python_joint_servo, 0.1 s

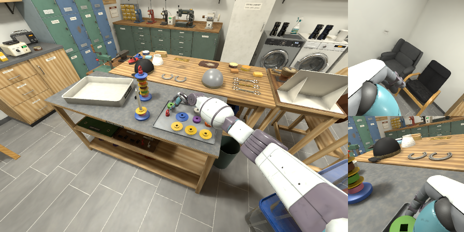R joints 68 20 -56 56 66 -32 37, 941 -16 37, 5 67 -74, 100 -8 0, 33, tips 21 20 153, 22 93 155, 9 54 85. L joints 15 136 13 135 -103 103 14, 498 492 619, 70 49 -52, 57 -82 0, 119, tips 21 13 152, 30 -130 154, 6 -130 154. Torso joints 529. Base. Head -2 45. Camera 160 -3 687, 71 -3 -70, -4 -100 0
right.servo_j([1.180, 0.348, -0.974, 0.980, 1.150, -0.556, 0.651])
right.gripper.move(0.033)
right.move_thumb(0.021, 0.020, 0.153)
right.move_index(0.022, 0.093, 0.155)
right.move_middle(0.009, 0.054, 0.085)
left.servo_j([0.266, 2.382, 0.230, 2.355, -1.797, 1.795, 0.240])
left.gripper.move(0.119)
left.move_thumb(0.021, 0.013, 0.152)
left.move_index(0.030, -0.130, 0.154)
left.move_middle(0.006, -0.130, 0.154)
torso.move(0.529)
base.move(0.000, 0.000, 0.000)
head.move(-0.038, 0.779)

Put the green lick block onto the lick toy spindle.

right.servo_j([1.195, 0.371, -0.967, 1.052, 1.098, -0.605, 0.731])
right.gripper.move(0.018)
right.move_thumb(0.023, 0.036, 0.151)
right.move_index(0.024, 0.078, 0.153)
right.move_middle(0.009, 0.054, 0.081)
left.servo_j([0.266, 2.381, 0.230, 2.356, -1.797, 1.795, 0.241])
